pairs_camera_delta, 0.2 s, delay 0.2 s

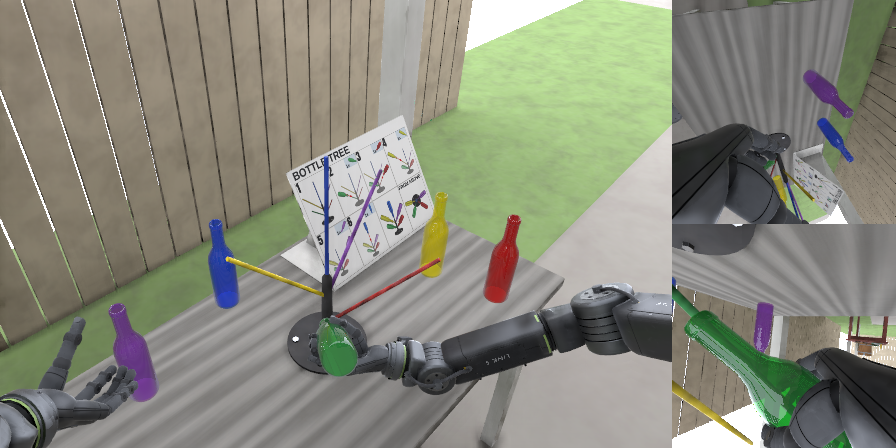R -19 184 922, -66 -75 -5, -74 67 -5, 32, tips 13 18 103, 18 65 105, 3 60 105, -10 64 101, -23 85 87. L -289 153 641, 18 -68 71, -14 -73 -66, 81, tips 13 10 103, 18 -89 104, 3 -90 105, -11 -90 102, -24 -88 86. Base. Camera 876, 1 -80 -60

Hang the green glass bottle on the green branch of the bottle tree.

R: position x=-1 y=+1 z=+6 rotation rx=-0.2 ry=+0.2 rz=-0.2 grip=-15 thumb thumb_x=+3 thumb_y=+38 thumb_z=-15 index index_x=-1 index_y=-20 index_z=-4 middle middle_x=+1 middle_y=-15 middle_z=-7 ring ring_x=+0 ring_y=-7 ring_z=-1 little little_x=+0 little_y=-4 little_z=+2 | L: position x=+0 y=+0 z=+0 rotation rx=+0.1 ry=+0.0 rz=+0.0 thumb thumb_x=+0 thumb_y=+0 thumb_z=+0 | base forward=+0 left=+0 turn_left=+0.0
